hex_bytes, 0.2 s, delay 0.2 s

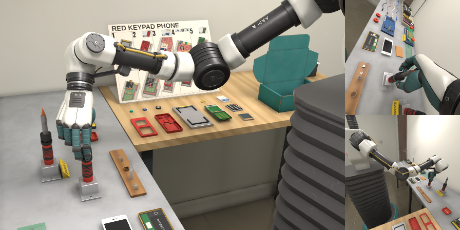R -189 464 784, 0 100 0, 2 0 -100, 30, tips 15 24 124, 24 69 126, 6 70 125, -10 40 66, -21 39 59. Base. Camera 583, 1 42 91, 100 -3 0

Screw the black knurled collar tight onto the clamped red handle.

8038047FE7F98017C4AE9800800800800800800800800800800800800800800800800800800
